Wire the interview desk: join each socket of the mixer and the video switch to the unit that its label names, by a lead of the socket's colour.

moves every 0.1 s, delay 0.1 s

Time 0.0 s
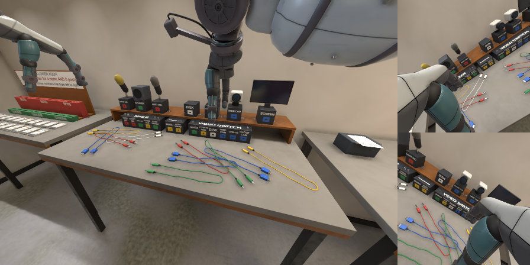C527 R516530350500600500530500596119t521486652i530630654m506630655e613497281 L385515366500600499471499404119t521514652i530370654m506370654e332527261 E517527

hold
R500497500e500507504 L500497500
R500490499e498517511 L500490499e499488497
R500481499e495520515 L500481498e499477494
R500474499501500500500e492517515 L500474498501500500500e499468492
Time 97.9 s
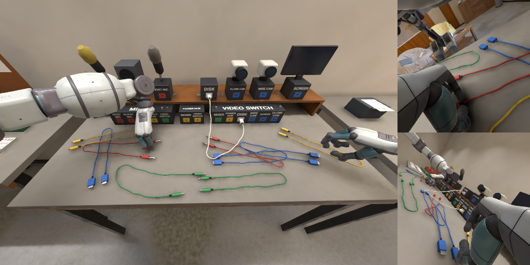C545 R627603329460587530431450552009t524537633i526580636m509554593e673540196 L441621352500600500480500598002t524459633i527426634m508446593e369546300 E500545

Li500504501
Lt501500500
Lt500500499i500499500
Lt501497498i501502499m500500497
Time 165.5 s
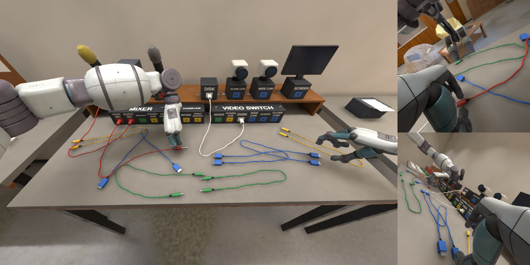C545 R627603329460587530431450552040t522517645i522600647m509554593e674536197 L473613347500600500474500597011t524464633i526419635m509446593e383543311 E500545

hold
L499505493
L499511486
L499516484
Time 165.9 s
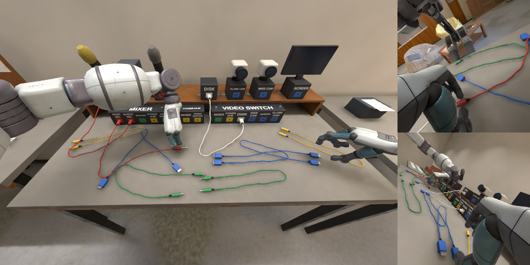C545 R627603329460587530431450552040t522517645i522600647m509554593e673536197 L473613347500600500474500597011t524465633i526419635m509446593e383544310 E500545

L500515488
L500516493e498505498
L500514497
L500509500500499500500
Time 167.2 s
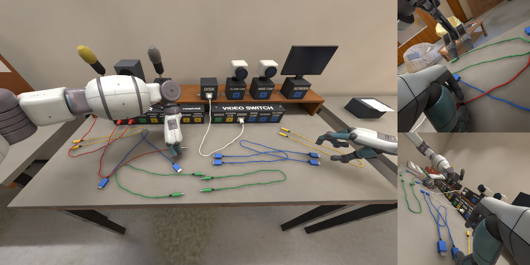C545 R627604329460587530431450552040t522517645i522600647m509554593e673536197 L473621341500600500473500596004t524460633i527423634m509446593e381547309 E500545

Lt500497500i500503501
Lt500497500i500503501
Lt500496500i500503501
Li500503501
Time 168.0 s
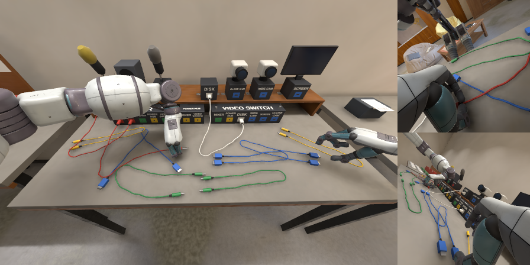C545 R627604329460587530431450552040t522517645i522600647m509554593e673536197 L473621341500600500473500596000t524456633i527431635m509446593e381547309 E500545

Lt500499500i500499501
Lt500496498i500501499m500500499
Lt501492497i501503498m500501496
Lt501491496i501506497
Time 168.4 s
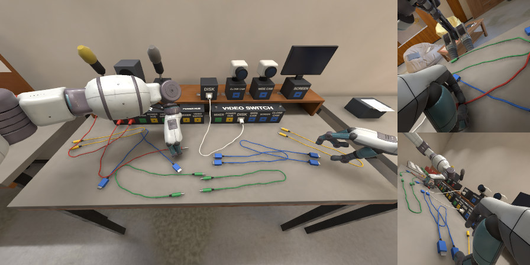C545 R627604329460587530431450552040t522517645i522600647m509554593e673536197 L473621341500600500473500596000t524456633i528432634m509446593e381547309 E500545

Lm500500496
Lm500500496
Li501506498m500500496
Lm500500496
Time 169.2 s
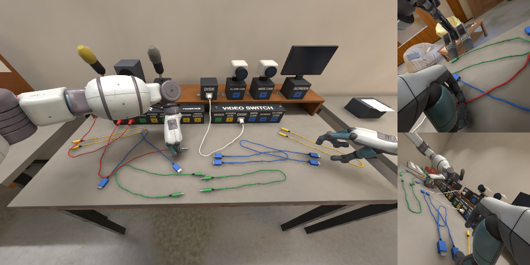C545 R627604329460587530431450552040t522517645i522600647m509554593e673536197 L473621341500600500473500596000t524454632i528433634m509446582e381547309 E500545

L498464501500496500500t501497499i501503499e495483498
L495457503500489500500i500502499e488478493
L490456506500479500500i500503499m500499499e481479487
L487458509499472500500e475482481
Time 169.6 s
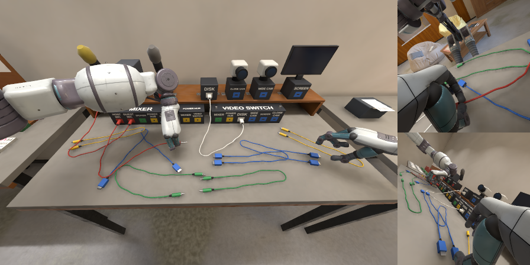C545 R627603329460587530431450552040t522517645i522600647m509554593e673536197 L472609342500600500467500594000t524454632i528433635m509445579e378541307 E500545

L484460511499468500500t501496498i501504498e473483478
L484464514499467500500t501495498i501505498e472485476
L484470517499467500500t501494498i501506497e475487477
L484478521499468500500t501493497e479490479
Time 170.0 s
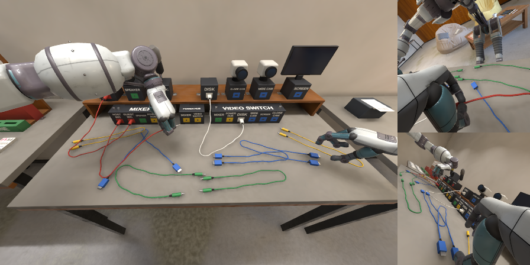C545 R627603329460587530431450552040t522517645i522600647m509554593e674536197 L467592346499600499432500573000t524454632i528433635m509444579e368534299 E500545

Re499501499 L484484526499468499500t501492496i501507496e482492481
L484493531499468499500
L484501535499467499500t501492497
L484503539500468500500
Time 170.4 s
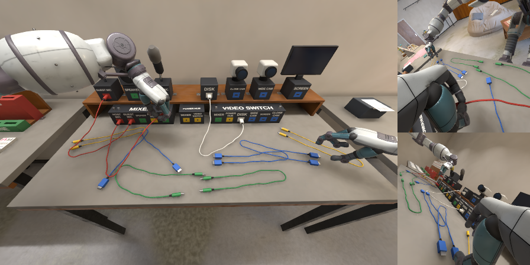C545 R627604329460587530431450552040t522517645i522600647m509554593e673537197 L461586354499600497409500541000t524453632i528433635m509444579e361531292 E500545

L483508541500468500500e493498492
L486509539501473500500e496497495
L491509537501481500500e502500502
L495508532501489500500e508500509
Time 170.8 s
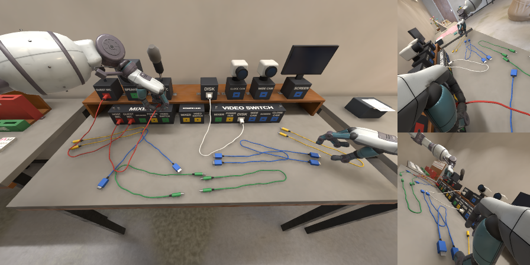C545 R627603329460587530431450552040t522517645i522600647m509554593e673537197 L454587371501600495400500493000t524453633i528433635m509444579e358530289 E500545

L498508527
L500505519
Lt501494497i501506497
hold
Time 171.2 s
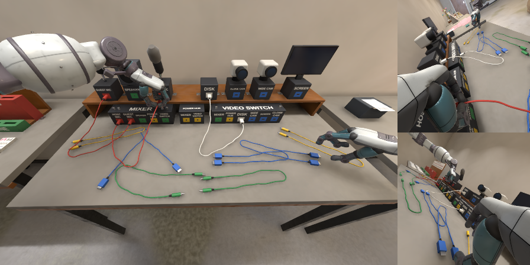C545 R627603329460587530431450552040t522517645i522600647m509554593e673537196 L452590382501600496401501484000t524453633i528433635m509444579e362531293 E500545

Lt501497499i501503499
L500500500
L500500501
L501497505i500504498m500500501
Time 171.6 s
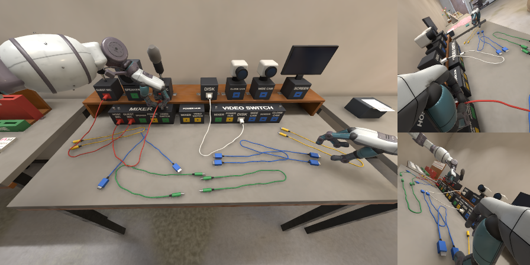C545 R627603329460587530431450552040t522517645i522600647m509554593e673537197 L452590383501600496401501484000t524454633i528433635m509444579e362531293 E500545

L502494508
L501494509
L500498509
L502501507
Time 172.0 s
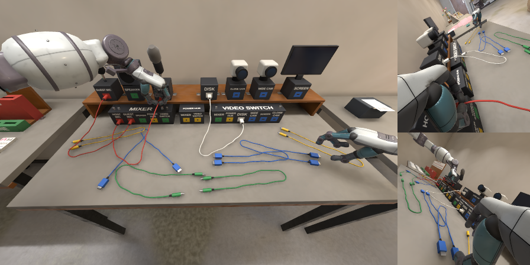C545 R627603329460587530431450552040t522517645i522600647m509554593e673537197 L453589385501600496401501484000t524454633i527433635m509444580e363531295 E500545

L504502505
L504501503
hold
hold
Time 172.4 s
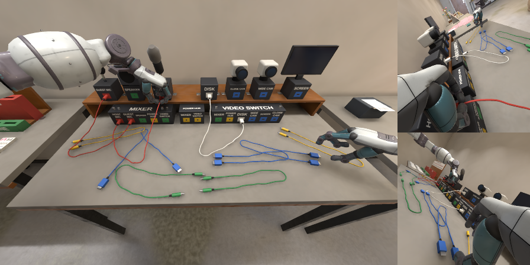C545 R627603329460587530431450552040t522517645i522600647m509554593e673537197 L454589387501600496401500484000t524454633i527433635m509444580e365531297 E500545

hold
hold
hold
L500500503502499500500t501494497i501506497
L500500505504499501500t501493497i501507497
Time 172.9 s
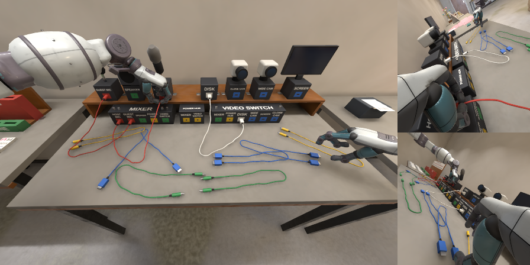C545 R627603329460587530431450552040t522517645i522600647m509554593e673537197 L454589388501600496401500484000t524454633i527433635m509444580e365531297 E500545

L500500507505499501500m500500499
L500499507505499501500
L499500508505499501500t501492496i502507496
L499500509505499501500t501490495i502508495
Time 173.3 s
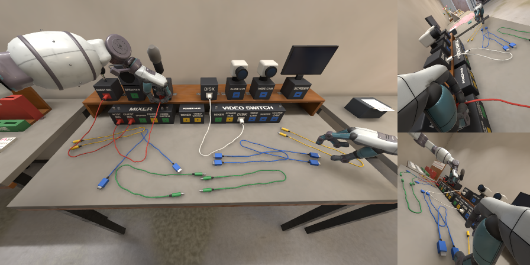C545 R627603329460587530431450552040t522517645i522600647m509554593e673537197 L454589390500600502402500483000t525454633i528434635m509444579e365531296 E500545

L500500511504499501500t501488494i502510494e503496503
L499499513t501487494i501511494e504496503
L499498516t501486493i502512493e507498506
L498499517t501487494i502511494e508499507
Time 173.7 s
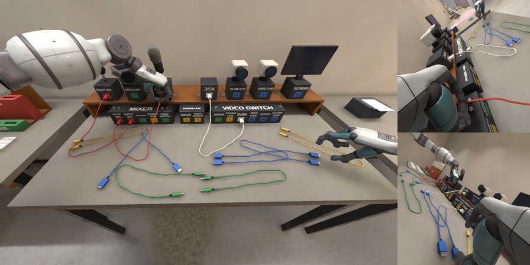C545 R627603329460587530431450552040t522517645i522600647m509554593e673537197 L454589393498600507402500482000t526454633i528434635m509444579e365530297 E500545

L498500514t501490495i502509495m500500501
Lt500492497i501506497m500500502
L497499511t500495498i501503498m500501504
Lt499496498m500501505
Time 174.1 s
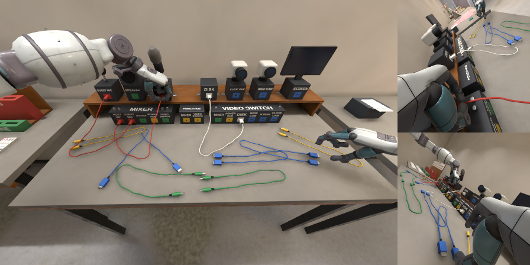C545 R627603330460587530431450552040t522517645i522600647m509554593e673537198 L454589396498600507402500482000t526453633i528435635m509444580e367531299 E500545

Lm500501505
R492499503499495499500t501503494i501496494 L497500507
R478495505498487497500t502507488i502493488 L497501501m500500503
R463491508497479495500t502509489i503491490 L497502498t499497499i500502499m500500503
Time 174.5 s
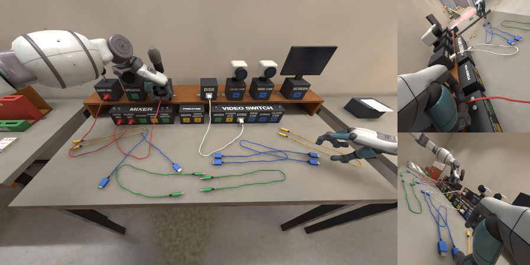C545 R626603330460587529430450551038t522518644i522598645m509554593e673537198 L453589396498600508402500482000t526454633i528434635m509446585e366531298 E500545

R453488508497473494500t501510494i502491495 Lt499501499i499496499
R447486507498469493500t500510498i501490499 L498497494t499507500i498490500m499500505
R446485507498468493500i500495500 L498489485t499509501i498489500m499500505
R446486507499468492500i500495500 L493481475500499498500t500501501i500498501m500500503
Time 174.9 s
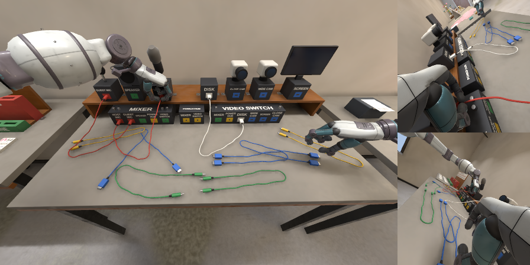C545 R610599331460591513413458525020t524529634i525586635m509554593e674538215 L453589394498600508402500481000t524455633i527429635m509446589e365530296 E500545

R446487506499468492500t500501500i500497500 L484478468500497497500t500501500i500499500m500500502e472493469
R445490505500468492500e485500570 L471480465500495494500t500503500i499497500e466496460
R445492505501468492500t500501500i500499500e480497571 L460482464500494492500i499496500e461501450
R445495506502468493500t500500499i500498499e475495571 L453483464500493491500e460506444
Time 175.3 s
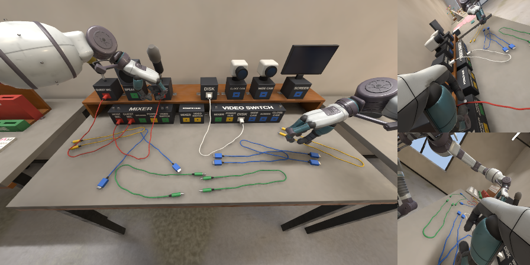C545 R589594332468595496406468485014t524533633i526581635m509554593e670539241 L447581382501600508403503478004t524459633i527424635m508446593e355528285 E500545

R445500505503469493500t501504498i501495498m500500497e471498570 L451485464501493491500t500501500i500499500e464508440
R446503505504469493500t500501500i500501500m500501500e466498568 L452488464501493491500e466509440
R446506504504469494500i500502501m500500501e462498566 L452491464501493491500e471510437
R446509504505469495500e457498564 L451497463501492491500e473511435
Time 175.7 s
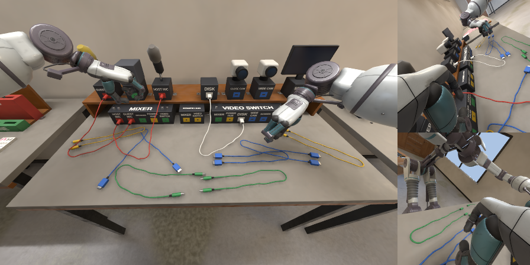C545 R568594334482598489419479445010t524536632i526578634m509554591e659538269 L430574368513599511406515468009t524463634i526421636m508446593e340530261 E500545

R447512504506469495500e454499561 L450505463501492491500e479511432
R447513504507468495500e451500557 L452512464502492491500e483510433
R447514504507468496500e447500554 L454517465502493492500
R448516504507469497500e447501548 L455523466502493492500
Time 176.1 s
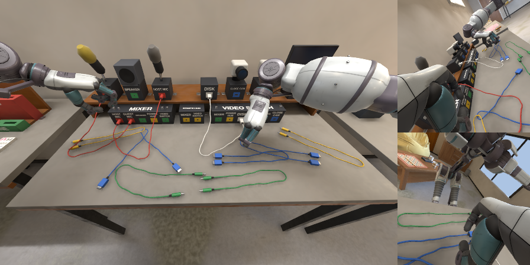C545 R547598336493599491450489414012t524535633i526581635m509554593e641537293 L411575353523596516413528459009t524463633i526421636m508446593e331534234 E500545

R450518504507471498500e446502543 L456528468502493492500
R461521503506477499500e456505532 L458532469502493493500
R477523502504486500500e473508518 L460534469503494493500
R492522500502495500500 L461535469503494493500
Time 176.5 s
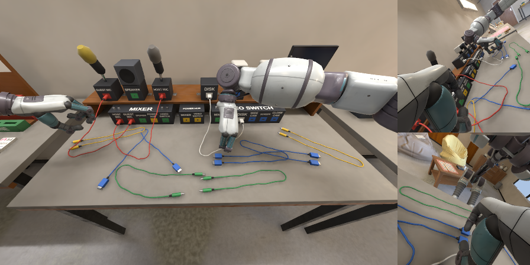C545 R528605338498600498487498401012t524535633i526581635m509554593e621539311 L394586340531592522421538452009t524463633i526421636m508446593e329537211 E500545

L462535470503493494500
L465532473503494495500
R500499500 L469527477502495495500
L479518485501497497500
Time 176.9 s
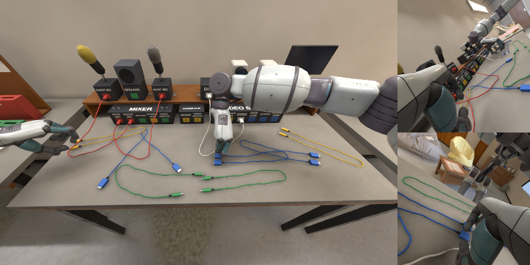C545 R525611338498600500492500400012t524535633i526581635m509554593e617541312 L378599328537588529430547447009t524463633i526421636m508446593e329538194 E500545

L491509493
L498502499500500500500
hold
hold
